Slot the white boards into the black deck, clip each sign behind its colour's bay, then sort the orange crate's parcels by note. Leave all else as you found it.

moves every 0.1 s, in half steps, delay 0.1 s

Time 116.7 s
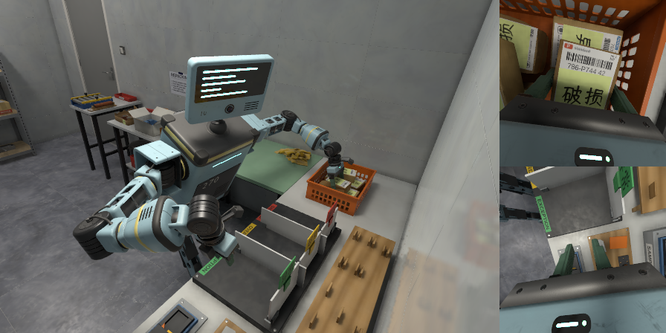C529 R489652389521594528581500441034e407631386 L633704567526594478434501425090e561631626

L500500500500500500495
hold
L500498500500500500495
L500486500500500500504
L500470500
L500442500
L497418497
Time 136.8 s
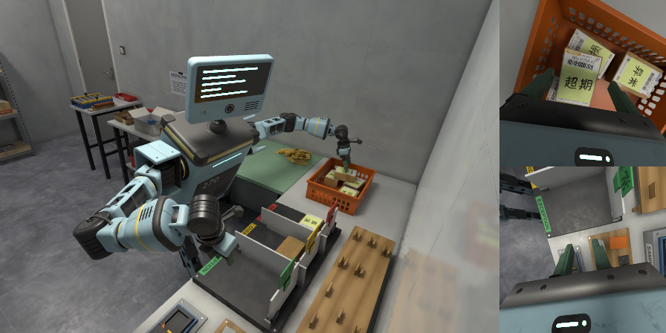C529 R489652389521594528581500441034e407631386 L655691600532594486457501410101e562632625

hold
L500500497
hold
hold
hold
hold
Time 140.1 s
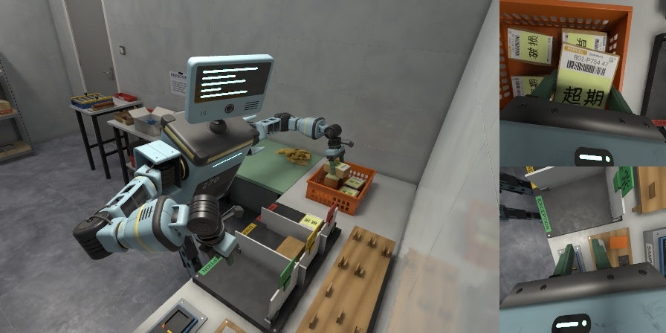C529 R489652389521594528581500441034e407631386 L625681567523594475424502435081e555635631

L409502403500536503500e514494489
L409502403500536503500
L409500403499536502500
L409502403499536502500
L407500405499536502500
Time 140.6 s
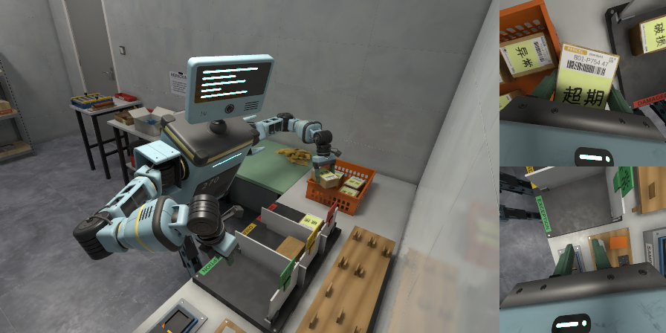C529 R489652389521594528581500441034e407631386 L601681541513594469407501463081e562632626

L407500405499534502500
L409500406499534502500e556468437
L410500404499536502500e560462422
L412500406500536500500e556460409
L410500407500534500500e554460397
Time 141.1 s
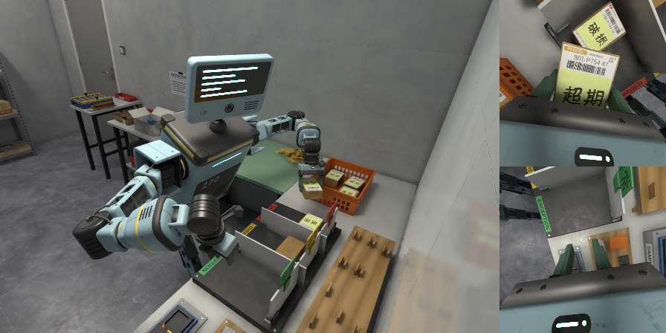C529 R489652389521594528581500441034e407631386 L577681515502594467400500495081e576623607

L412498408499534502500e548464390
L412498408499534502500e540464381
L410500407499534502500e531470369
L410500407500534500500e521476363
L410498407500536500500e509480361
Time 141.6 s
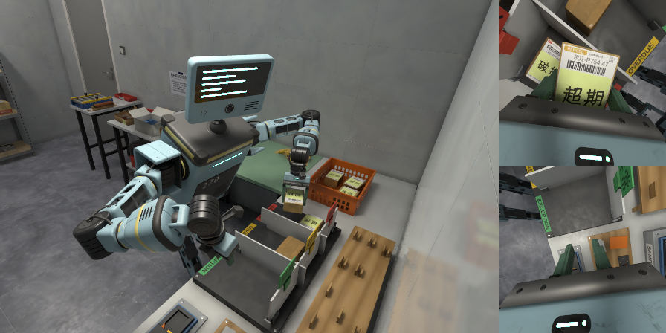C529 R489652389521594528581500441034e407631386 L552681490491594468404500527081e586614573

L412500408500534500500e498490362
L415498411499532502500e488492372
L423500420499530502500e479494386
L442500441499522502500
L465498464499514502500
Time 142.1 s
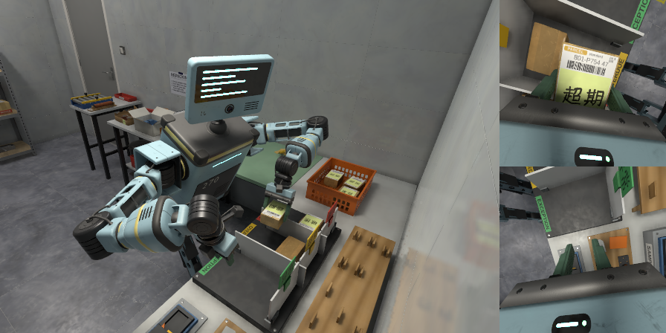C529 R489652389521594528581500441034e407631386 L530681466481594472416500555081e583612541

L485498483
L498498496500502500500
hold
hold
hold
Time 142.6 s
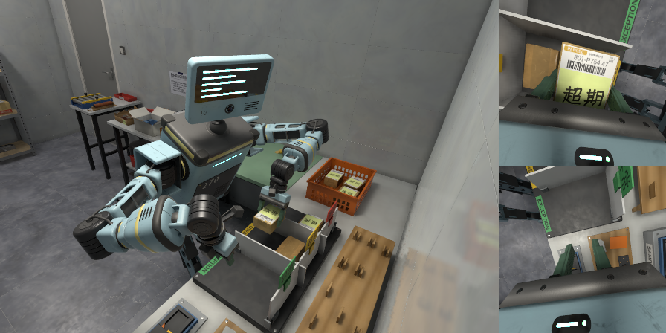C529 R489652389521594528581500441034e407631386 L527681463480594473419499558081e582612539

hold
hold
L502500501
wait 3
L499512502
L499526502
L498550499
L498570499
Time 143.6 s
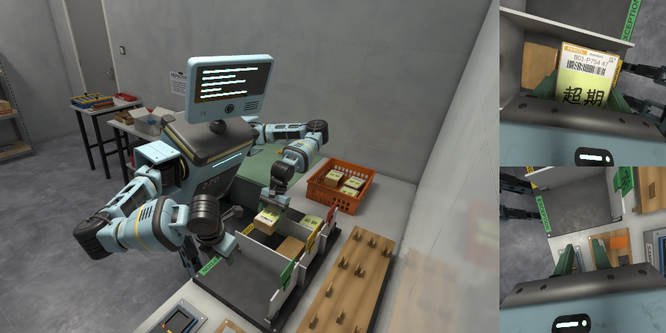C529 R489652389521594528581500441034e407631386 L527685463480594473419499558081e583616538

L498584499e503544487
L498584499497500500500e498544483
L498576499
L500564500
L505542497
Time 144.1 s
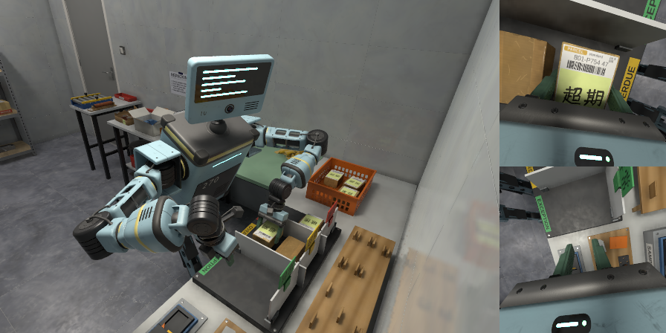C529 R489652389521594528581500441034e407631386 L527706463480594472419500558081e583628534

L511528493
L517514488
L524504483
L526498480
L526498480
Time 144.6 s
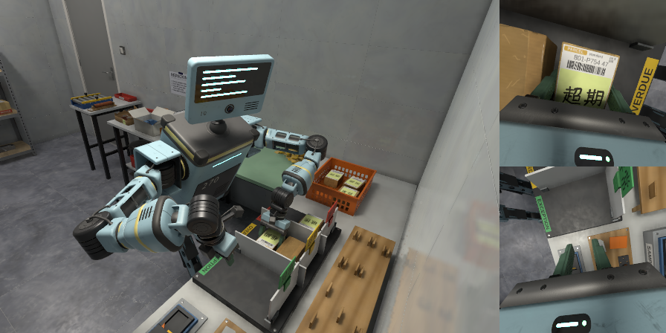C529 R489652389521594528581500441034e407631386 L531712460480594472419500558081e583631534

L518504487
L511508493
L504508498
hold
hold
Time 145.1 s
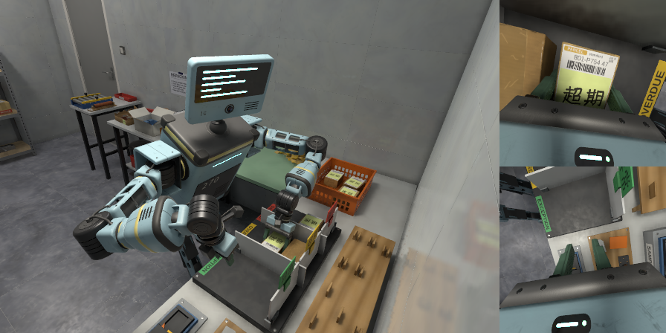C529 R489652389521594528581500441034e407631386 L535713458480594472419500558081e583632534

L500502500502500501511
Le498494496
hold
hold
L499494502
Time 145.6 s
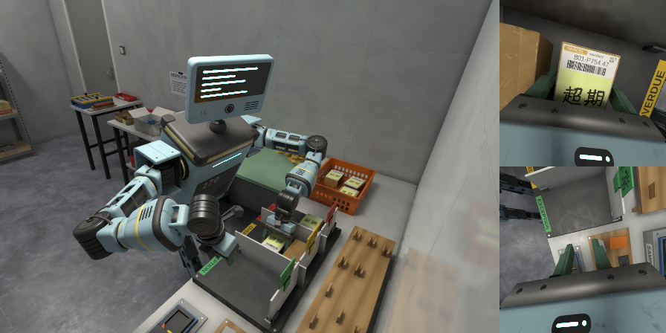C529 R489652389521594528581500441034e407631386 L535713458480594472419500558092e582631533

L499480502
L500454500
L500424500
L503406503500498500500
L507402508500496500500e503440525
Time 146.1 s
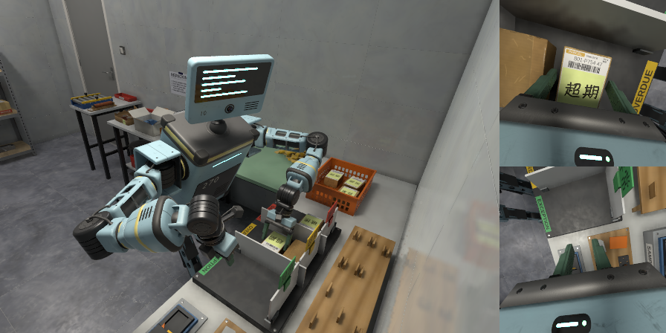C529 R489652389521594528581500441034e407631386 L535698458480594472418500558092e583623536

L521414519500488500515
L538436536501476498500
L558464555501462498500
L576484572500452500500
L587500580500446500500e512496612
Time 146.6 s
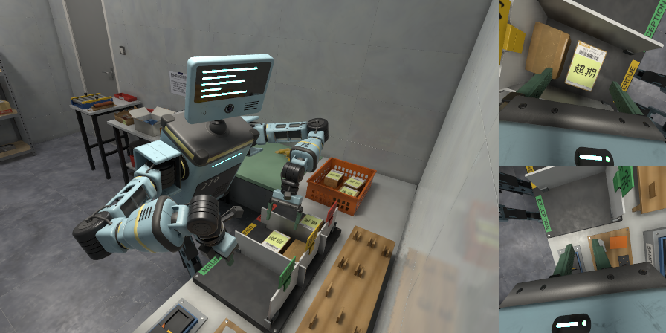C529 R489652389521594528581500441034e407631386 L545683467487594468408500538107e586614555

L590504583500444500500e505502612
L590504586500442500500e498510614
L592504587500442500500e489510609
L592506587503442500500
L592506587503442500500
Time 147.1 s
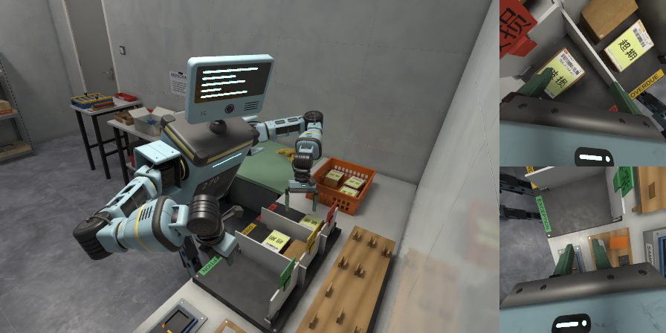C529 R489652389521594528581500441034e407631386 L569684491505594466401500486107e585616585

L592504587501442498500
L591504588501442498500
L589504587500444500500e466520578
L591504588500444500500
L591504591501442498500
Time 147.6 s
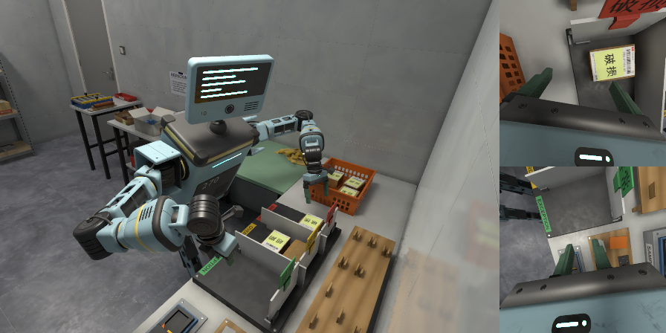C529 R489652389521594528581500441034e407631386 L593685515521594473422500437107e576623607

L590506593501442498500
L589504590501442498500
L589504590501442498500
L590504593501442498500
L588504592501442498500
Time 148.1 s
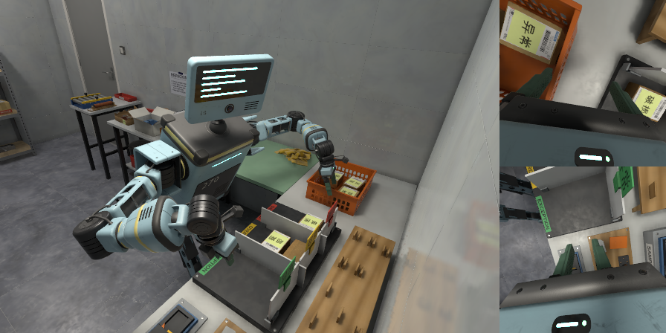C529 R489652389521594528581500441034e407631386 L617687540532594489467500406107e570628617

L586504590501442498500
L586504590500442497500
L588504592501442498500
L588504592500442500500e514488483
L586504590500442500500e520484475
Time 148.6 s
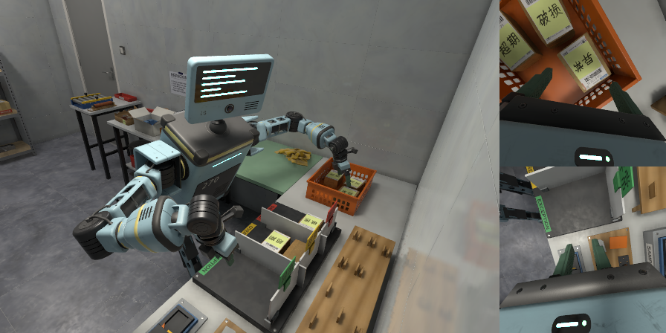C529 R489652389521594528581500441034e407630386 L641688566534594508521501402107e570628616

L585502589501442498500e526486467
L580506585501444498500e531490455
L578508581500448497500e534492445
L565526566501458498500e533500440
L543550540501472498500e527512447
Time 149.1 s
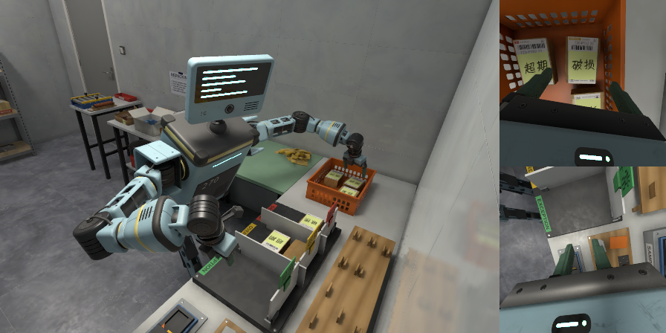C529 R489652389521594528581500441034e407631386 L662690589526594523567500425107e579626604

L523562519501486498500
L511554506
L503538500
L500516497
hold
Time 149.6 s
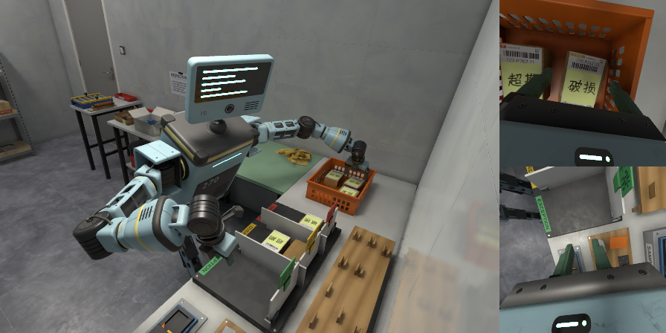C529 R489652389521594528581500441034e407631386 L666703594524593527573501432107e582630598

hold
hold
hold
L503520497499500502500
L504540495
L504550495
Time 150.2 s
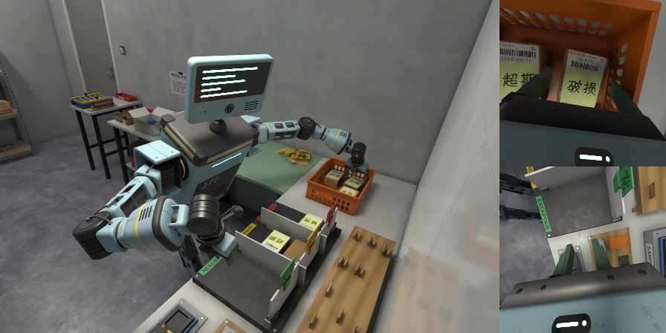C529 R489652389521594528581500441034e407631386 L666707593523594526573501432107e582632596

L501552498500500500495
L500544500
L500534500500500500495
L500518500
L500506500500500500495
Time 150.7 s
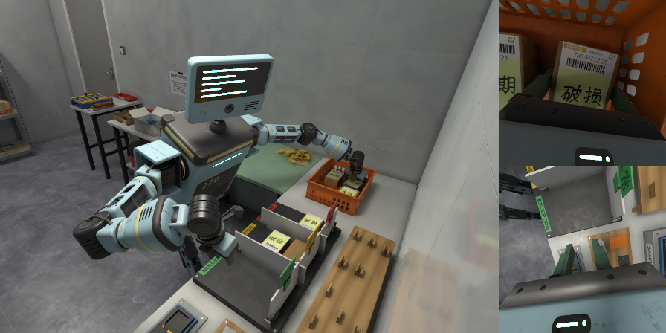C529 R489652389521594528581500441034e407631386 L667717593523594526573501432097e584637592

hold
L498500499500500500495
hold
L500498500500500500495
L500488500500500500504
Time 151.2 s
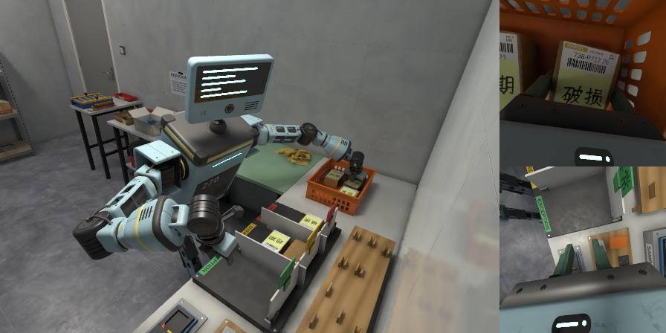C529 R489652389521594528581500441034e407631386 L667717593523594526573501432092e584637592

L500470500
L499440502
L500412500
L500398500
L498396499e491458521
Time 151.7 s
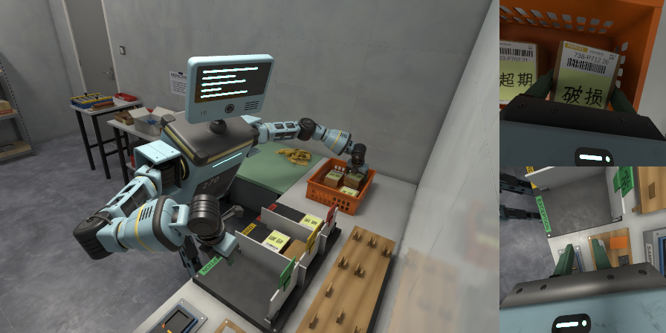C529 R489652389521594528581500441034e407631386 L667700593523594526573501432092e582629598

L494400495502504501500e489460520
L486410489502512501500e485470529
L468432476500526500500e475484550
L450456463500540500500e464498561
L435476447500552500500
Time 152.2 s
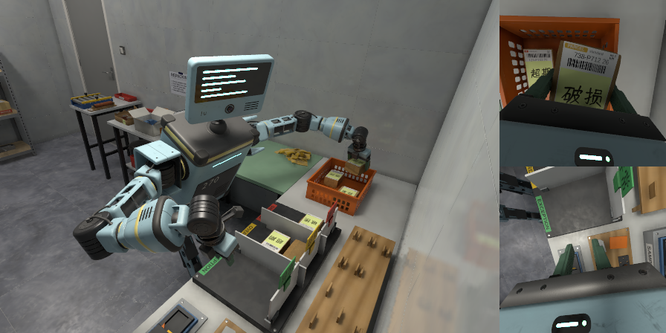C529 R489652389521594528581500441034e407630386 L660679588528594522560501420092e576623608

L422492437500562500500
L417500431499566502500
L416500429499566502500
L414502431499566502500
L414502431499568502500
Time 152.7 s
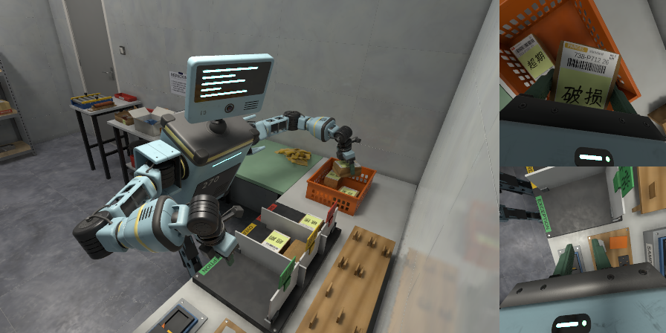C529 R489652389521594528581500441034e407630386 L639678570535594503504501400092e565629622

L411502428499568502500
L413500430500568500500e480516515
L411500428502568501500e487514510
L410500430500568503500e492508507
L408498429499568502500e499500502
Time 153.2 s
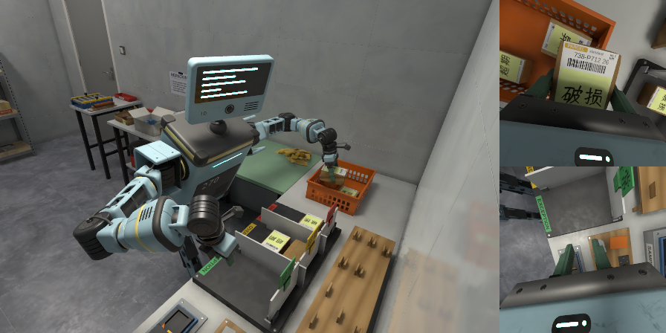C529 R489652389521594528581500441034e407631386 L615678551530594482444502417092e561633627

L410500430499568502500e504496495
L409502432500566503500e512494489
L409500432500566503500
L409500432500568503500
L408500433500568503500
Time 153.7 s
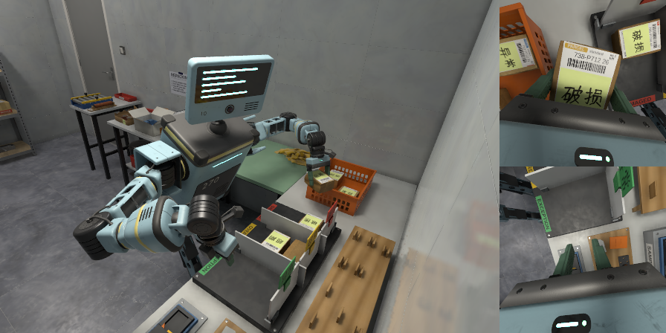C529 R489652389521594528581500441034e407631386 L589678530510594468404501472092e564630623

L409500434500566503500e535470459
L408498433499566502500e540462450
Re497496500 L406500435499568502500e543458440
L409502437500566503500e545458428
L414500441500562503500
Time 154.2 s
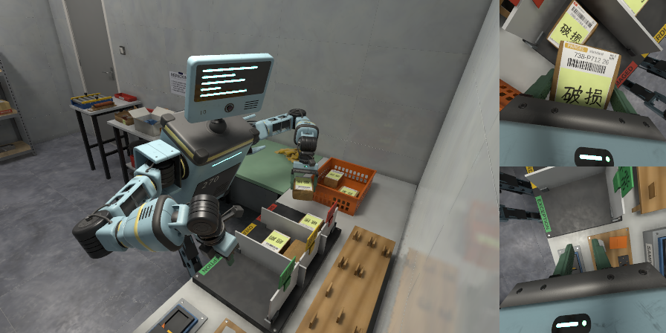C529 R489653389521594528581500441034e407630386 L564679513489594469406500533092e575621609

L420498446499558502500
L442500461499542502500
L463500475500526500500
L483498489500512500500
L495498496
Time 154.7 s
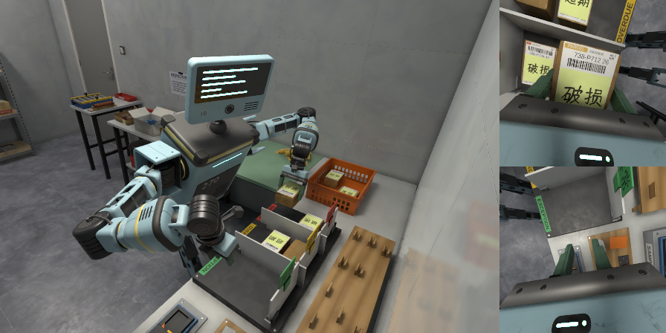C529 R489652389521594528581500441034e407630386 L553678505480594473419500558092e582615594

hold
hold
L500512500
L500530500
L498558499500502500500e507512488
L500578497
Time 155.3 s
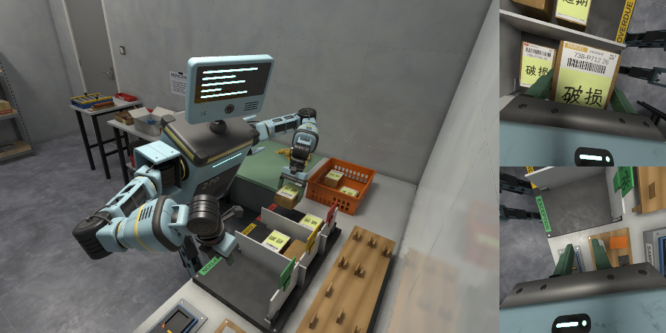C529 R489652389521594528581500441034e407630386 L553683505480594472419500558092e582617593

L500590497
L498590499
L499574502
L500554500e505520484
L500538500e504510485
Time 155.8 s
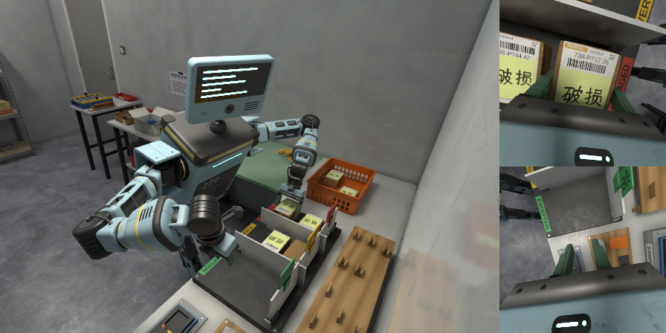C529 R489652389521594528581500441034e407630386 L552705505480594473419500559092e585625587

L500526500
L499514502
L500502500
L500498500500502500500
hold
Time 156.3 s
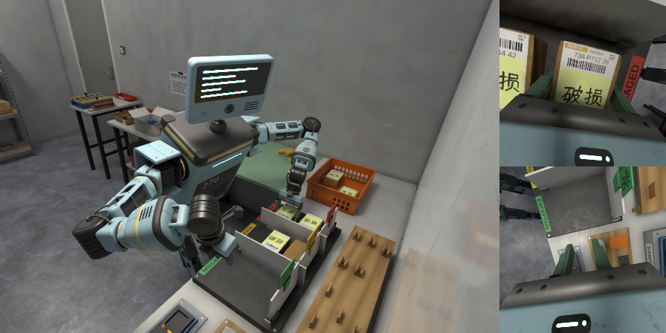C529 R489652389521594528581500441034e407630386 L552710505480594473419500559092e586627586

hold
hold
hold
L500500500500500500511
hold
hold
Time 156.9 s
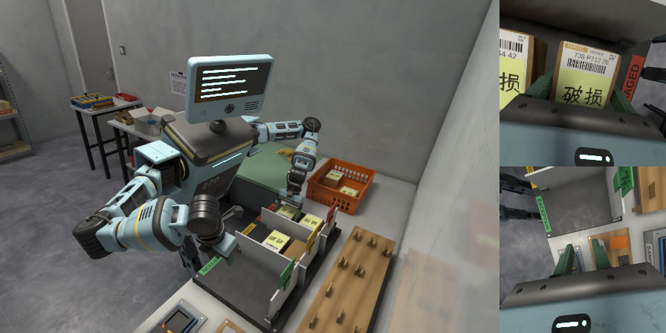C529 R489652389521594528581500441034e407630386 L552710504480594473420500559103e586627586

hold
L500492500
L500478500
L500454500
L499426502
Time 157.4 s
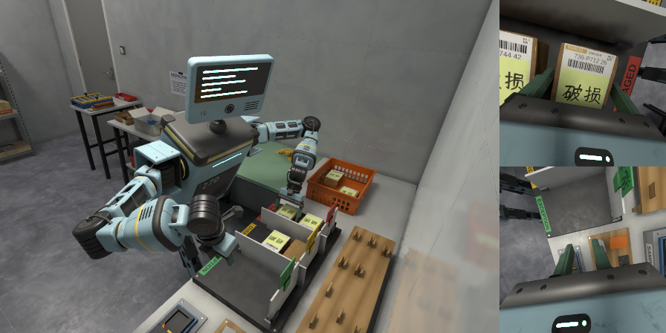C529 R489652389521594528581500441034e407630386 L552705504480594473419500559103e585625587

L505408507e487462528
L511408514501500498500e481462536
L526424531504500498500
L544452551504500498500
L563476569505500497500
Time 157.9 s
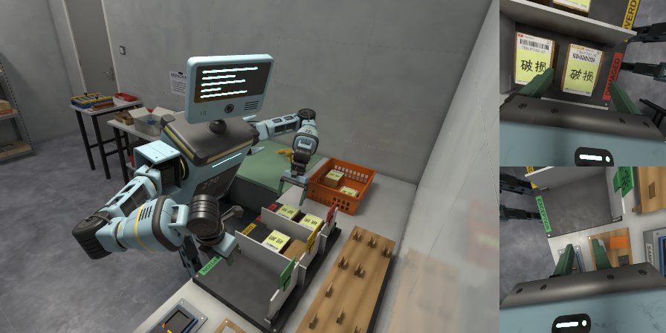C529 R489652389521594528581500441034e407630386 L558684511481595474419500559103e580619600

L576494584507500495500
L581504591508500493500
L584508593509500495500
L585508595509500495500
L585508595508500493500
